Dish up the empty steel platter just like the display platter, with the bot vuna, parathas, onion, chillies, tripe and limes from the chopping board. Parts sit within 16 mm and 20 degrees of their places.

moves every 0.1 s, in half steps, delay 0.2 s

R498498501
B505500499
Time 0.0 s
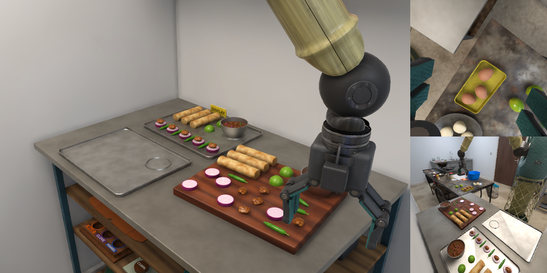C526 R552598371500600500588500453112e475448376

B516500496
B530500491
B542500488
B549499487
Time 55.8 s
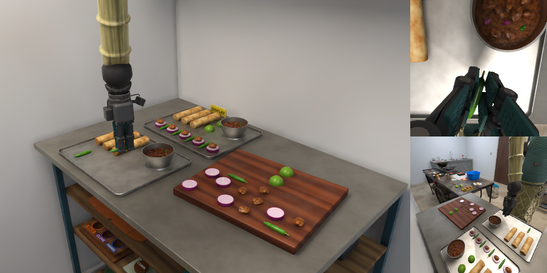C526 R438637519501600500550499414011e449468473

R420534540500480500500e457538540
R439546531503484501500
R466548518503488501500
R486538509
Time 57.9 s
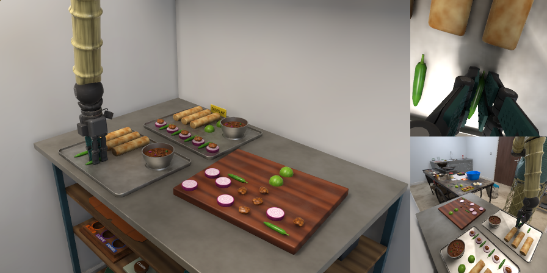C526 R414655532500600500569500428015e433486489

R500498500
R500482500
R501462497500500500517e513468483
R515442489500504500500e524450471
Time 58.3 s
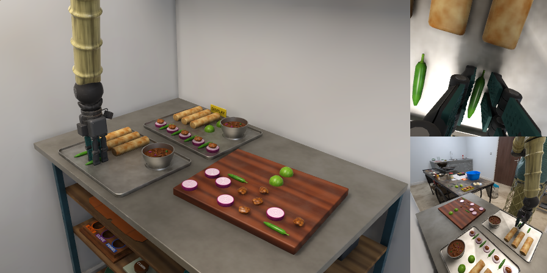C526 R414654532500600500569500428019e432486489

R532434476500508500500e530440463
R554442461500514500500e538442457
R575458447500520500500
R583476440500524500500
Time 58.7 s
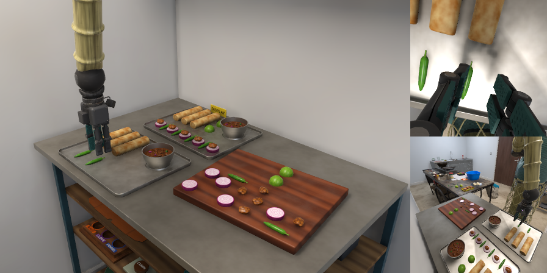C526 R419642528500600500566500425036e436476483

R587488439498526501500
R589496438498528501500e557486462
R589500438500530500500e554488461
R588502436500528500500
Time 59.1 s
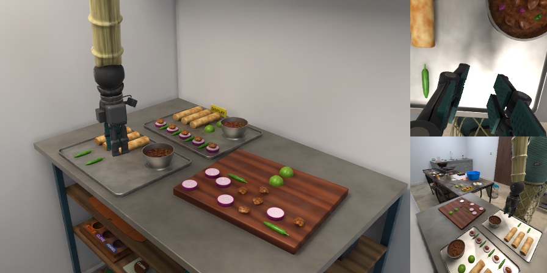C526 R437637515500600500551500414036e446467474

R588500434498528501500
R586498437499528498500
R587500439499528498500
R587500439497528499500
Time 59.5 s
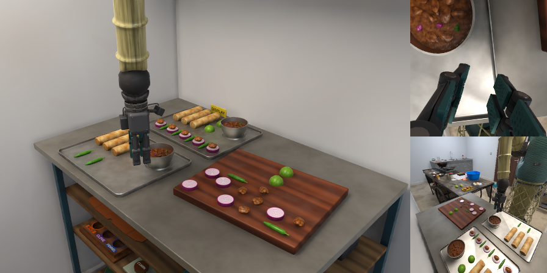C526 R457637501499600500530501405036e458465465

R588500436500528500500e564498445
R590500436500528500500e562500441
R588500436500528500500e558502440
R587500439499528498500e554502440
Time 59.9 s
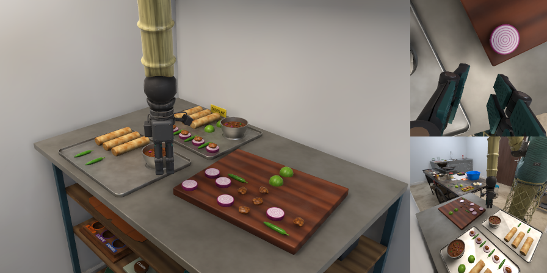C526 R477637487499600501509501400036e471464454

R587498439499528498500e551502438
R586498437497528499500e550504437
R588500436498528501500e550506435
R589500438500528500500e545508434
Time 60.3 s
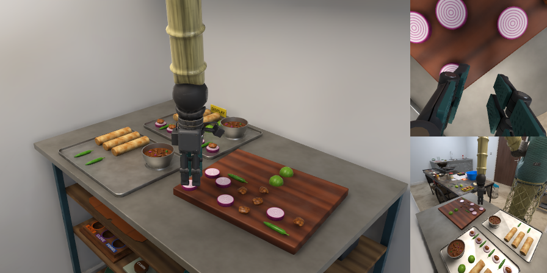C526 R497637473500600500487500401036e484465439

R586500437499528498500e543510433
R586500437499528498500
R587500439499528498500
R587500439499530498500
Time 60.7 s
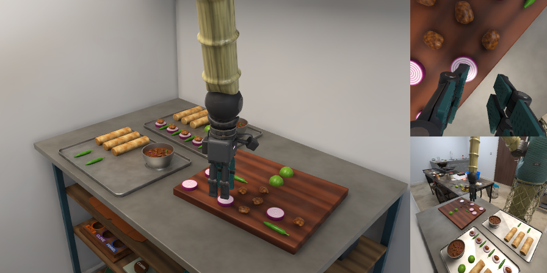C526 R516637459499600500466500406036e495467423

R583500440500528500500e533516434
R576504445500526500500e530520439
R567508450499526498500e524520454
R556510460499522498500e519520468
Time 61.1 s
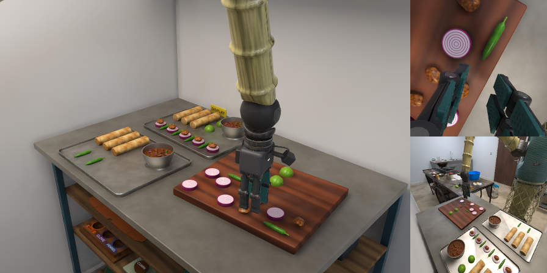C526 R536638445499600500447500415036e503470408

R545514470499518498500e516524480
R529520480499512498500e512524492
R517520488499506498500
R506512494
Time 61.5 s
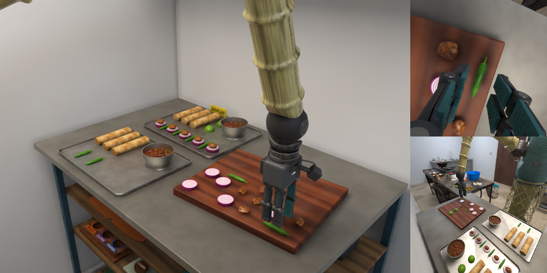C526 R547641437500600500434500425036e508475399

R500502500500502500500
hold
hold
hold
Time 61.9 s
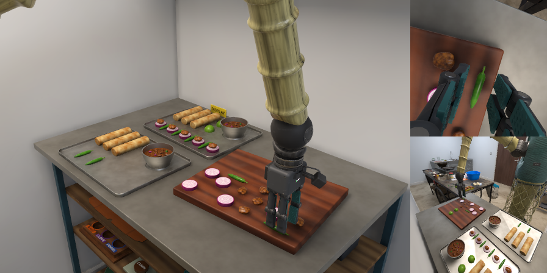C526 R549643436500600500432500427036e509478399

hold
hold
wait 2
R496514499500498500490
R495528497
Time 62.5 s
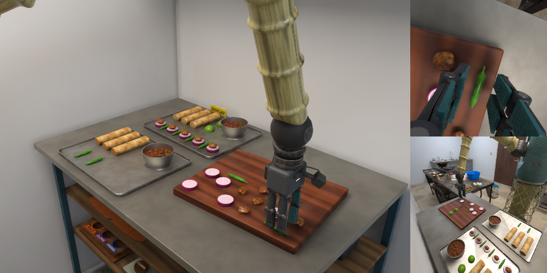C526 R549643436500600500432500427036e509478399

R497530497
R500520500
R498510501
hold
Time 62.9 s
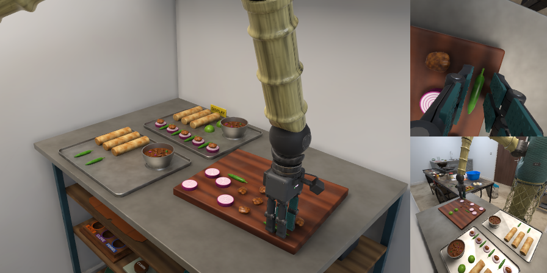C526 R548648436500600500433500426026e510482400

hold
R500498500500500500483
hold
hold
